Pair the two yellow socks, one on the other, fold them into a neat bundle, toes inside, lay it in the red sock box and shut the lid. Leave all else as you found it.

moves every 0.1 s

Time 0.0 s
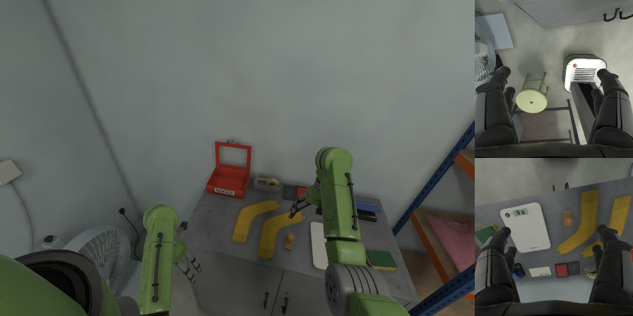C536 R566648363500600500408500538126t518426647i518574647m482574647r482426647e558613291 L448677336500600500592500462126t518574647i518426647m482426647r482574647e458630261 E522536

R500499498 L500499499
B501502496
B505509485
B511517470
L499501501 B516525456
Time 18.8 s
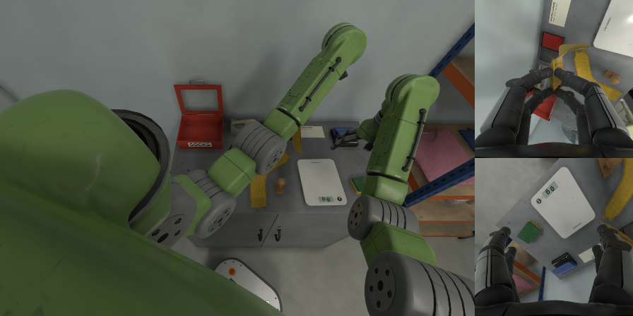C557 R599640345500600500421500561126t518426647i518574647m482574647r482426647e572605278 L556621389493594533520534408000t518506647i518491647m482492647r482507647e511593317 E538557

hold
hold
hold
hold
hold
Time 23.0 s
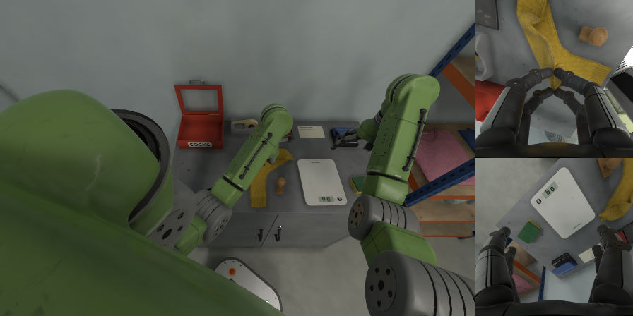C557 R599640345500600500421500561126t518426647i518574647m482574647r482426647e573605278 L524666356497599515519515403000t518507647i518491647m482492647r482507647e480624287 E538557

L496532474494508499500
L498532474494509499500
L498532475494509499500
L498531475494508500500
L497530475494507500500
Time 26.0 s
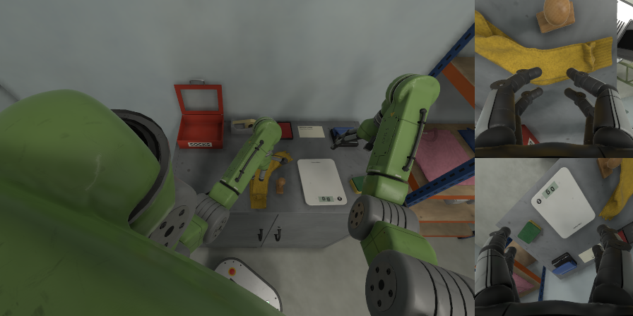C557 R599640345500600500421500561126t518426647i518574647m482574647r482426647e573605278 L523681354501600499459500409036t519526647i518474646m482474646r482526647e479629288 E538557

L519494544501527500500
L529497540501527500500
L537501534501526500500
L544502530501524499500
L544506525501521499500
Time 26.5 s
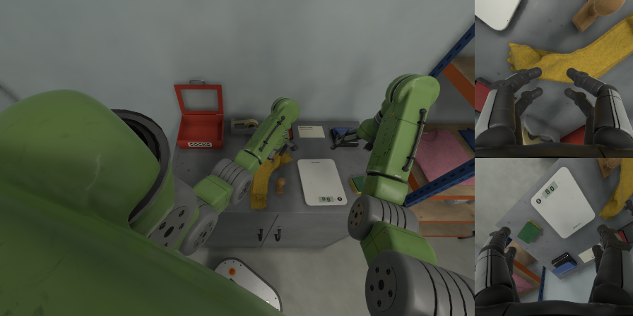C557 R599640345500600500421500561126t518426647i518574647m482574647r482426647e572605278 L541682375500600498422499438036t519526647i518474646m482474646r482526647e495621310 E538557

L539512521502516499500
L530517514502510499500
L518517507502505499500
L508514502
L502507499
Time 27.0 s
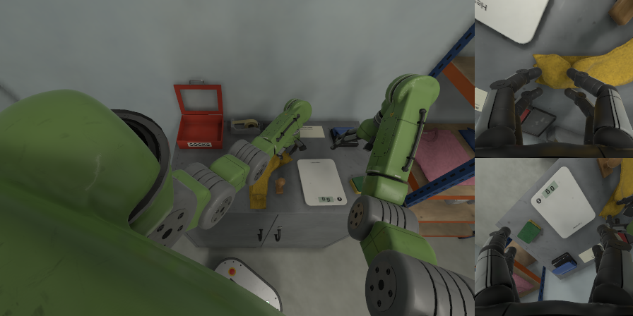C557 R599640345500600500421500561126t518426647i518574647m482574647r482426647e572605277 L552690381500600499414499449036t519526647i518474646m482474646r482526647e505614320 E537557

hold
hold
hold
hold
hold
L501500498
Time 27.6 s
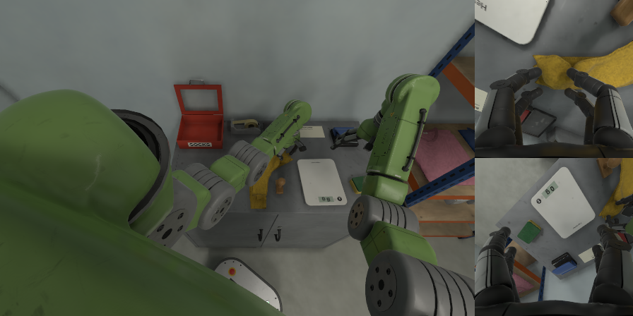C557 R599640345500600500421500561126t518426647i518574647m482574647r482426647e572605278 L552690381500600500414500449036t519526647i518474646m482474646r482526647e505614320 E538557

hold
hold
hold
L499504498
L499509497
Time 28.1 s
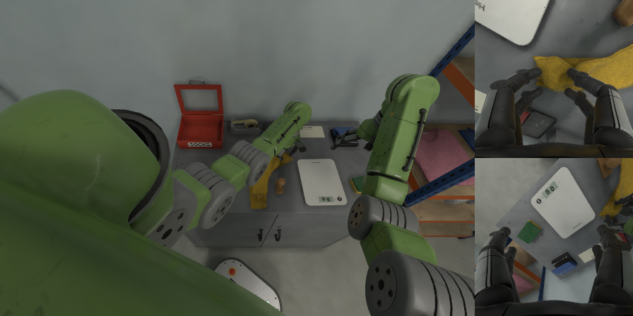C557 R599640345500600500421500561126t518426647i518574647m482574647r482426647e572605278 L553692381500600500414500449036t519526647i518474646m482474646r482526647e505614320 E538557

L499511497
L499511497
L499509498500499501500
L499506498
L499502498500500500500
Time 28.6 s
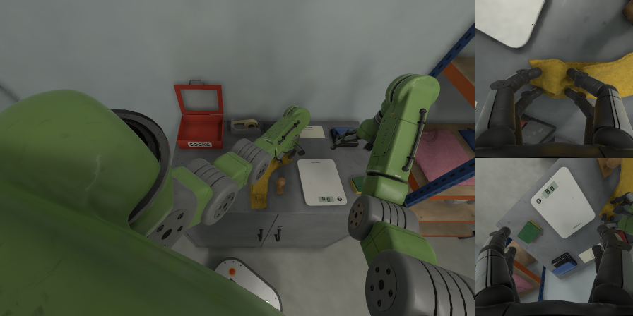C557 R599640345500600500421500561126t518426647i518574647m482574647r482426647e572605278 L553697380499600500414499448036t519526647i518474646m482474646r482526646e506614321 E537557

hold
L499501498
hold
Lt500495500i500504500m500505500r500495500
hold
Lt500495500i500504500
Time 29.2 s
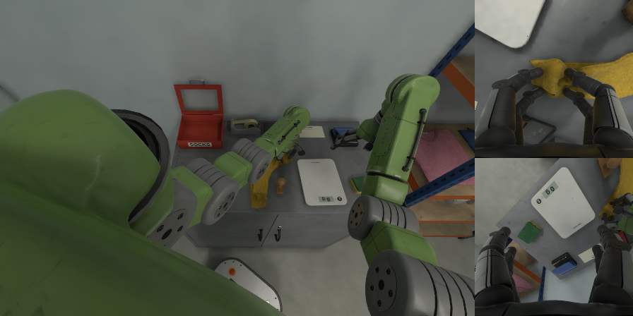C557 R599640345500600500421500561126t518426647i518574647m482574647r482426647e572605278 L553697380499600500414499448029t519522646i518477646m482478646r482523646e507614321 E538557

Lt500495500i500504500m500505500r500496500
Lt500495500i500504500m500505500r500496500
Lt500495500i500504500
Lt500495500i500504500m500505500r500496500
Lt500495500i500504500m500505500
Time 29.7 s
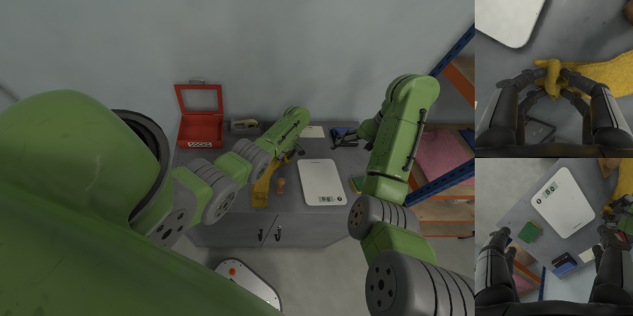C557 R599640345500600500421500561126t518426647i518574647m482574647r482426647e572605278 L553697380500600500414499448017t519515646i518482646m482484647r482518646e507614321 E538557

Lt500495500i500504500m500505500r500497500
Lt500495500i500504500m500505500r500497501
Lt500495500i500504500m500505500r500497501
Lt500495500i500504500m500505500r500497501
Lt500495500i500504500m500505500r500496500
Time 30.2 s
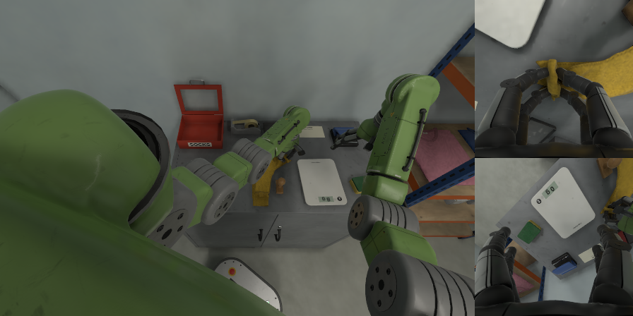C557 R599640345500600500421500561126t518426647i518574647m482574647r482426647e572605278 L553697380500600500414499448006t519508647i518486647m482490647r482514647e507614321 E538557

Lt500495500i500505500m500506500r500495500
Lt500494500m500506500r500495500
Lt500499499i500506499m500507499r500495500
Li500502499m500508499r500494500
Lr500496499
Lt500488495i500515494m500516492r500485493
Lt500479490i500527486m500528482r500473485
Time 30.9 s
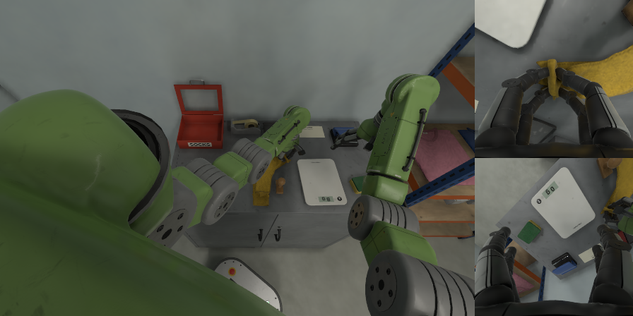C557 R599640345500600500421500561126t518426647i518574647m482574647r482426647e572605278 L553696381500600500414500448003t519507647i518488647m482494649r482512648e507614322 E538557

Lt500473485i500535479m500536474r500465478
Lm500535475
Lt500475485m500535476
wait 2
L497494497
L494486495
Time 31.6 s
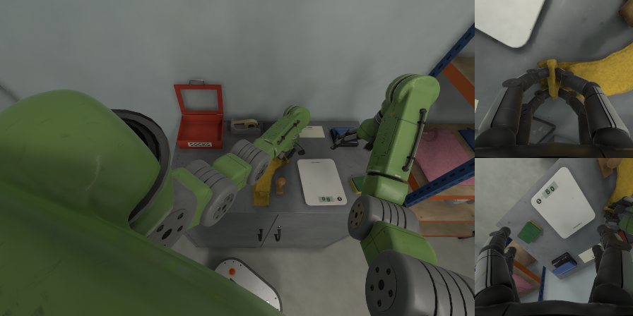C557 R599640345500600500421500561126t518426647i518574647m482574647r482426647e572605278 L552695380500600500414500449001t518505647i518488647m482494648r482511647e506614321 E538557

L490476492
L484468488500499499500e485513485
L478468483500497500500e482515482
L473474479500495500500
L470484477499495501500
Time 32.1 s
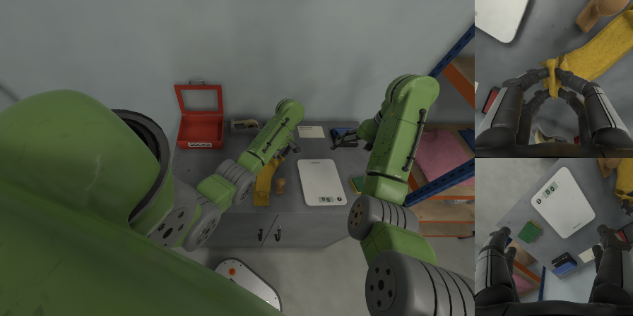C557 R599640345500600500421500561126t518426647i518574647m482574647r482426647e572605278 L541681372501600501417501444001t518505647i518488647m482494648r482511647e496623310 E538557

L467494476499495501500
L468505477499494501500
L470514478499495501500
L477519483499497501500
L485522489499498500500
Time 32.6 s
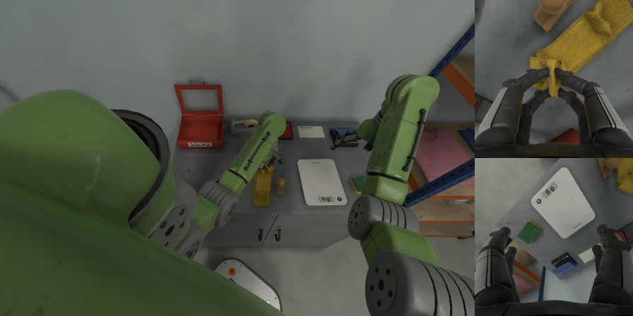C557 R599640345500600500421500561126t518426647i518574647m482574647r482426647e573605278 L527687362500600500422500438001t518505647i518488647m482495648r482511647e485630298 E538557

L492520494
L496516497i500534480m500534477r500466480
L499509498t500484490i500526486m500524484r500475486
Lt500500497i500508496m500504495r500493496
Lt500511500i500495500m500490499r500506500
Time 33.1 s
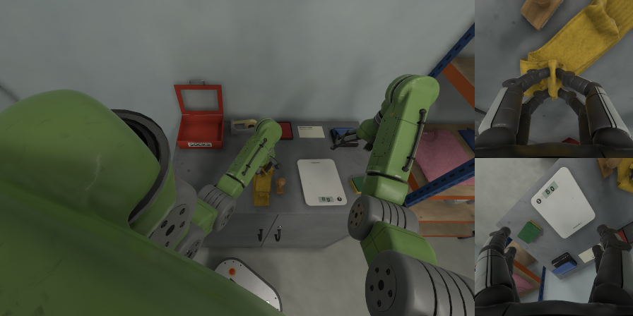C557 R599640345500600500421500561126t518426647i518574647m482574647r482426647e572605278 L525693361501600499422500437003t518508646i518489646m482492647r482510646e483632296 E537557

Lt500512500i500493500m500488499r500509500
Lt500511501i500491501m500488500r500510501
Lt500505500i500495500m500493500r500505500
Lt500501500i500499500m500498500r500501500
Lt500499500i500502500m500501500r500499500
Lt500495498i500507498m500506498r500494498
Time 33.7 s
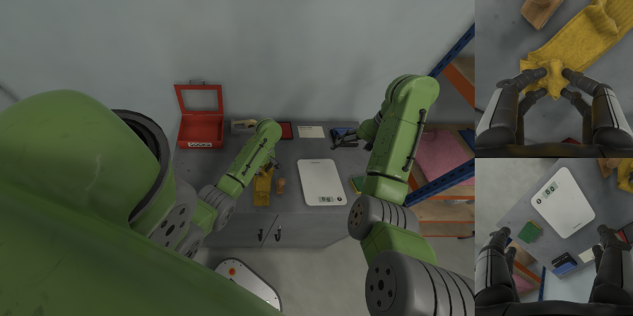C557 R599640345500600500421500561126t518426647i518574647m482574647r482426647e572605278 L525693361500600499422500437020t518519646i518482646m482482646r482518646e483632296 E538557

Lt500492497i500511496m500511496r500489496
Lt500492497i500511496m500511496r500488496
Lt500496499i500506498m500506498r500494498
Lt500499501i500501501m500501501r500499501
Lt500501501i500499501m500499501r500502501
L499496499t500502501i500498501m500498501r500502501
L499490498501499500500t500507501i500492502m500492502r500508502
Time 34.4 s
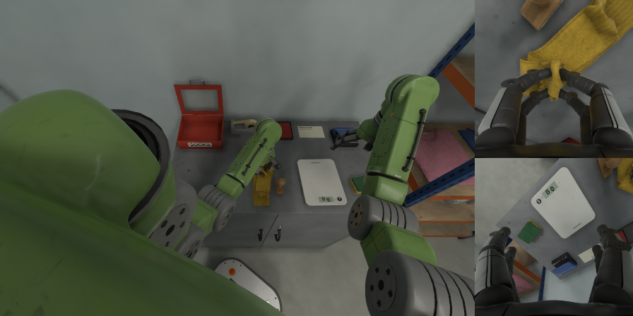C557 R599640345500600500421500561126t518426647i518574647m482574647r482426647e572605278 L525692361500600499422500437008t518513645i518489645m482489644r482511645e483632296 E538557

L499482495501495501500t500514501i500484502m500484502r500515502
L499474488500490501500t500515501i500482502m500483502r500517502
L499475480500484500500
L499486472500479500500i500493500
L499496468500476500500r500503500
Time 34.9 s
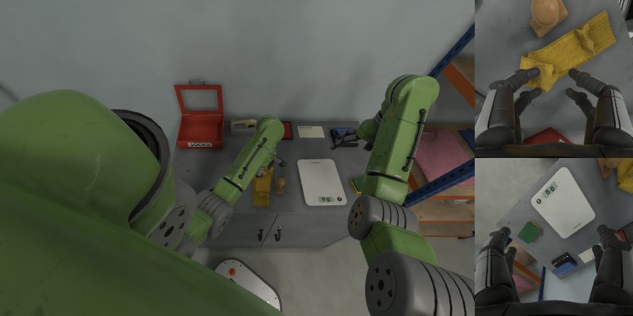C557 R599640345500600500421500561126t518426647i518574647m482574647r482426647e572605278 L525682354500600501438501421043t518530647i518471647m482471647r482529647e480630290 E537557

L499500467499475500500
L499500467499475500500
L499501468499476501500
L499506470499478501500
L500513474500480500500
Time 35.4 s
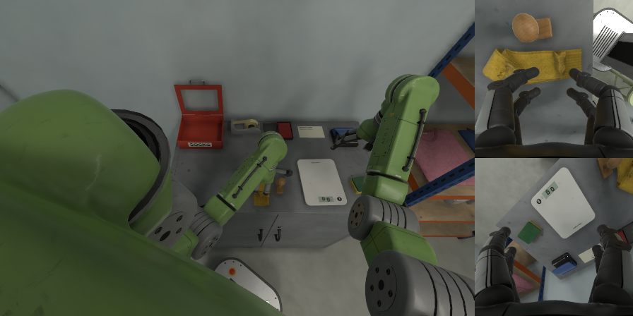C557 R599640345500600500421500561126t518426647i518574647m482574647r482426647e573605278 L524683337499600500480500402044t518530647i518470647m482470647r482530647e474629279 E538557

L500518479500484500500e491507488
L499517485500489500500
L499512491500493500500
L500505495
hold
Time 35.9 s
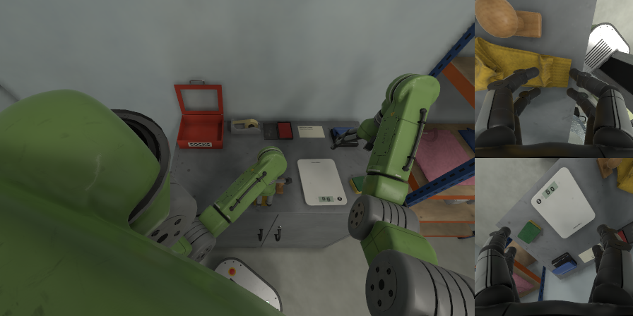C557 R599640345500600500421500561126t518426647i518574647m482574647r482426647e573605278 L524690330499600500499500400044t518530647i518470647m482470647r482530647e470631274 E538557

hold
L501504500500501499500
L502510501
L502513501500500499500
L502513500
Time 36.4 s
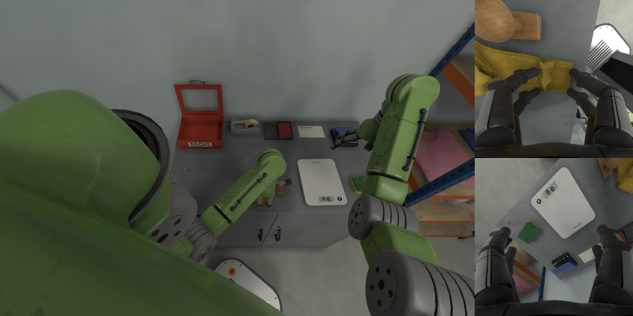C557 R599640345500600500421500561126t518426647i518574647m482574647r482426647e573605278 L525694330500600500498500400044t518530647i518470647m482470647r482530647e471632275 E538557

L501509499
L500507499
L500503499
hold
hold
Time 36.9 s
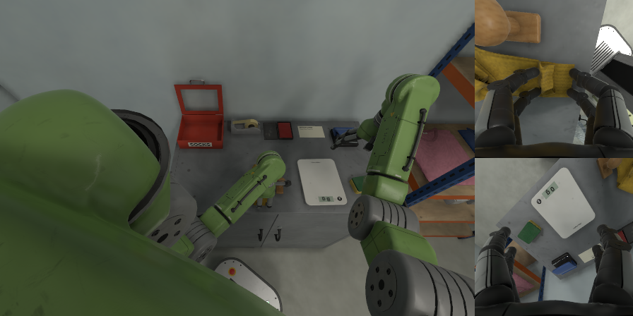C557 R599640345500600500421500561126t518426647i518574647m482574647r482426647e573605278 L526697331501600501498501400044t518530647i518470646m482471646r482530647e471633275 E538557

Lm500499500
Lt500495500i500505500m500504500r500495500
hold
Lt500495500m500504500r500495500
Lt500495500i500504500m500504500r500495500
Lt500495500i500504500m500504500r500495500
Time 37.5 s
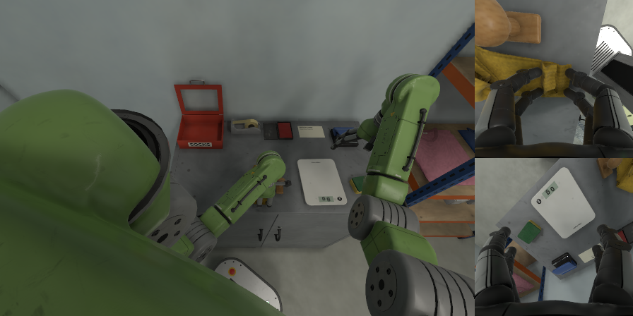C557 R599640345500600500421500561126t518426647i518574647m482574647r482426647e573605278 L526697331501600501498501400032t518523647i518475646m482475646r482524647e471633275 E538557

Lt500495500i500504500m500504500r500495500
Lt500495500i500504500m500504500r500495500
Lt500495500i500504501m500504501r500495500
Lt500495500i500504501r500495500
Lt500495500i500504500m500504500r500495500
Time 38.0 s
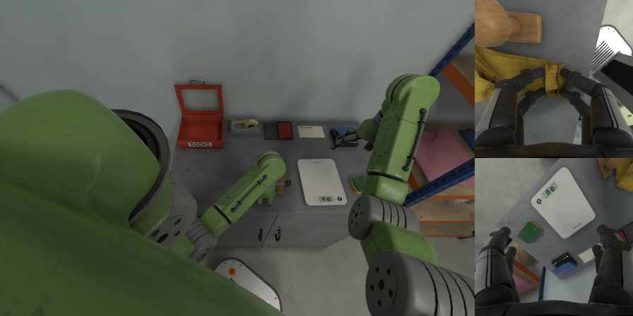C557 R599640345500600500421500561126t518426647i518574647m482574647r482426647e573605278 L526697331501600501498501400019t518515647i518480647m482480647r482517647e471633275 E538557

Lt500495500i500505500m500505500r500495500
Lt500495500i500505500m500505500r500495500
Lt500495500i500505500m500505500r500495500
Lt500495500i500505500m500505500r500495500
Lt500495500i500505500m500505500r500494500
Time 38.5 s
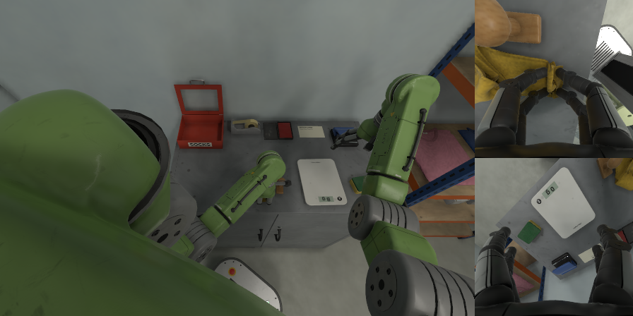C557 R599640345500600500421500561126t518426647i518574647m482574647r482426647e573605278 L526697331501600501498501400008t518509647i518485647m482486647r482511647e471633275 E538557

Lt500494500i500506500m500505500r500494500
Lt500494500i500506500m500505500r500494500
Lt500493499i500506499m500506499r500493499
Li500502499m500507499r500492499
Lt500497498m500507499
Lt500491496i500511496m500510496r500489495
Lt500483491i500525489m500523489r500477487
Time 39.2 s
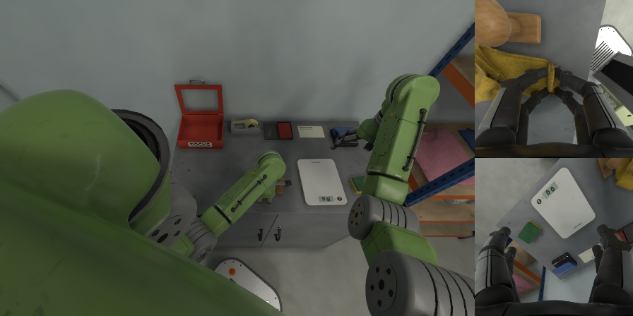C557 R599640345500600500421500561126t518426647i518574647m482574647r482426647e573605279 L526696331501600501498501400002t518504648i518486647m482488648r482506648e471633275 E538557

Lt500475485i500535480m500534479r500466477
Lt500474484i500537479m500535478r500465476
Lr500465476
Li500536479
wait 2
L499496500499502500500
L498488503499504500500
L499476508499506500500
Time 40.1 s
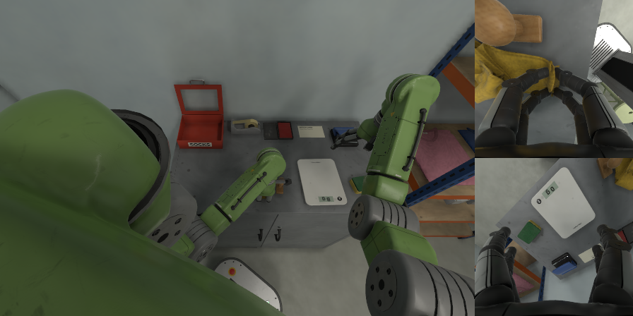C557 R599640345500600500421500561126t518426647i518574647m482574647r482426647e573605278 L525693332500600500494500400001t518504648i518487647m482489647r482505648e471632276 E538557

L500467512500509500500
L501468518500513501500
L501473521500516501500
L502478523500517500500
L502484523500518500500
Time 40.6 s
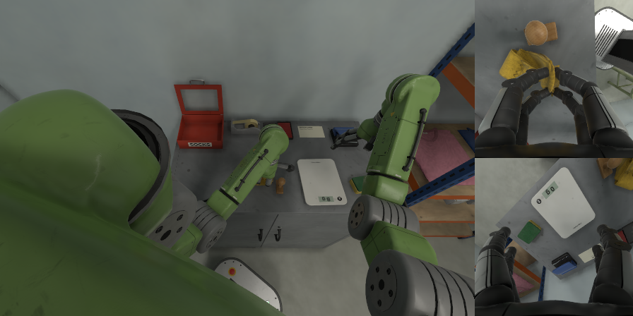C557 R599640345500600500421500561126t518426647i518574647m482574647r482426647e573605278 L526678343500600499467500405001t519504647i518487647m482489647r482505648e477628283 E538557

L503491522500518501500
L504496520500517500500
L505501520500517500500
L505506520500517500500
L506510519501517500500
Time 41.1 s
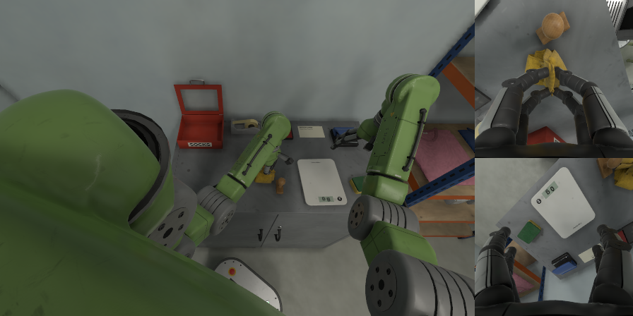C557 R599640345500600500421500561126t518426647i518574647m482574647r482426647e572605278 L528679355499600498439498421001t519504647i518487647m482489647r482505648e483627293 E538557

L506513518501516500500
L505517515501512500500
L505520510501508499500
L504519505
L502515501m500534479
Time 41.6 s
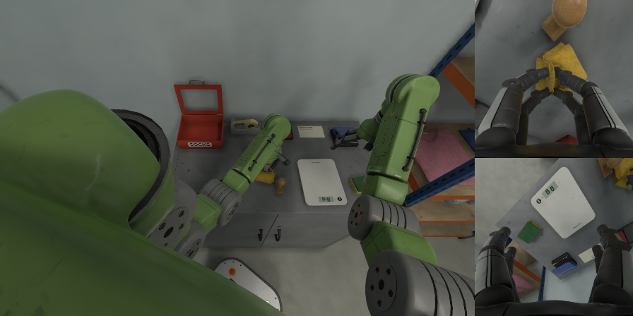C557 R599640345500600500421500561126t518426647i518574647m482574647r482426647e572605278 L531689361499600499426499432001t519504647i518487647m482489647r482505648e487629298 E538557

L501508499t499483489i500527486m500525486r500476484
Lt499500496i500509495m500508495r500496494
Lt499512499i500496499m500494499r500511499
Lt499513500i500493500m500491500r500512500
Lt500512500i500491501m500490501r500512500
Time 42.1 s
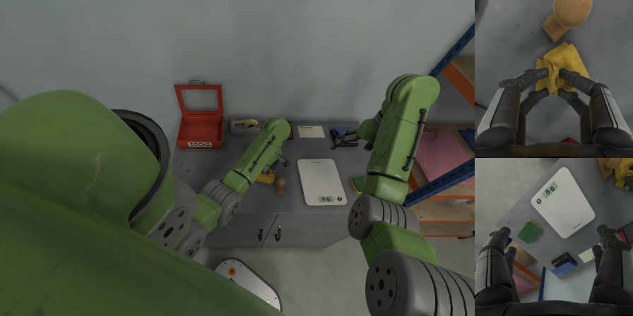C557 R599640345500600500421500561126t518426647i518574647m482574647r482426647e572605278 L531690361500600499427499432016t518516646i518484646m482484646r482515646e487629298 E538557

Lt500505500i500495501m500495501r500506500
Lt500501500i500499500r500502500
Lm500501500
Lt500496499i500507498m500507498r500493499
Lt500491497i500513495m500514495r500487496
Lt500491497i500514495m500514495r500487495
Lt500495499i500507498m500507498r500493498
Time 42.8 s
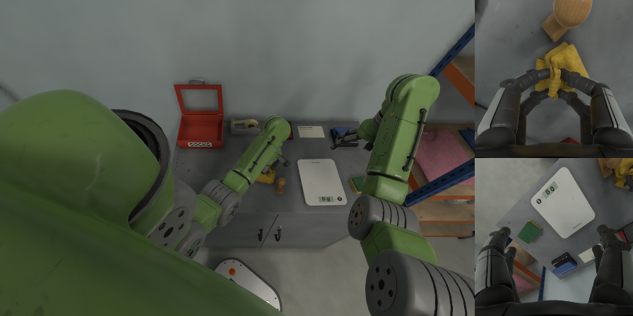C557 R599640345500600500421500561126t518426647i518574647m482574647r482426647e572605278 L531690361500600499427499432006t518512644i518490643m482491643r482510644e487629298 E538557

Lt500503502i500495503m500495503r500505503
L500496499500502500500t500507502i500491503m500491503r500508503
L499488499500506500500t500519503i500479504m500479504r500521504e501501502
L499481499500513500500t500532502i500466502m500466502r500534502
L499478498500522500500t500532500i500464500m500464500r500536500
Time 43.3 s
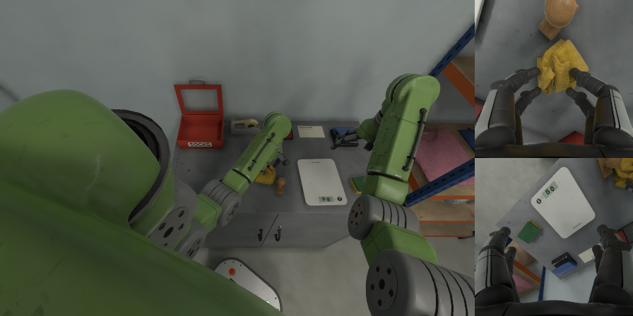C557 R599640345500600500421500561126t518426647i518574647m482574647r482426647e572605278 L531685361500600500418500443057t518538648i518465648m482465648r482535649e487629298 E538557

L498480498500528500500t500523498
L498487498500530500500
L498494498500531500500
L498497498500531500500
L497497498500531500500
